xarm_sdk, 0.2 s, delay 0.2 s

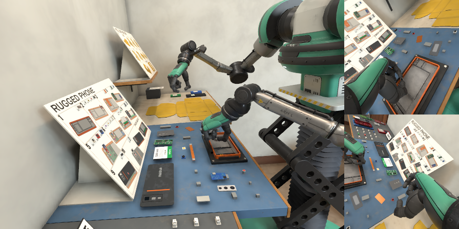R 467 -203 168, -11 11 -99, 74 67 -1, 22, tips 16 21 106, 17 73 107, 6 44 75, -10 40 66, -21 39 59. L 370 36 34, -7 -15 -99, -87 48 -1, 2, tips 18 -34 107, 19 -57 108, 7 -44 66, -10 -41 59, -22 -41 54. Base. Camera 500 627 349, 2 -95 -32, -100 0 -8
right.set_servo_cartesian([467.4, -202.7, 168.3, -179.7, -8.8, 132.2])
right.set_gripper_position(193)
right.move_thumb(16.4, 21.3, 106.3)
right.move_index(16.6, 72.6, 107.3)
right.move_middle(6.1, 43.7, 74.7)
right.move_ring(-9.8, 40.1, 66.3)
right.move_little(-20.7, 39.1, 59.4)
left.set_servo_cartesian([369.7, 35.6, 33.7, -179.6, -9.4, -119.0])
left.set_gripper_position(17)
left.move_thumb(17.6, -33.5, 106.6)
left.move_index(18.8, -57.2, 107.6)
left.move_middle(6.6, -43.7, 66.3)
left.move_ring(-9.8, -41.4, 59.4)
left.move_little(-21.6, -40.7, 53.9)
base.move(0.0, 0.0, 0.0)

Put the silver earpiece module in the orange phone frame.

right.set_servo_cartesian([467.2, -202.5, 168.4, -179.7, -8.8, 132.2])
right.set_gripper_position(195)
right.move_thumb(16.5, 20.7, 105.8)
right.move_index(16.1, 72.7, 107.3)
right.move_ring(-9.2, 40.2, 66.0)
right.move_little(-21.2, 39.3, 58.7)
left.set_servo_cartesian([355.9, 77.1, 33.0, -180.1, -9.4, -101.0])
left.set_gripper_position(0)
left.move_thumb(17.6, -36.6, 105.0)
left.move_index(19.4, -53.6, 105.7)
left.move_middle(6.5, -43.7, 66.7)
left.move_ring(-10.0, -40.9, 59.9)
left.move_little(-20.4, -40.4, 54.6)
base.move(0.1, -0.1, 0.0)
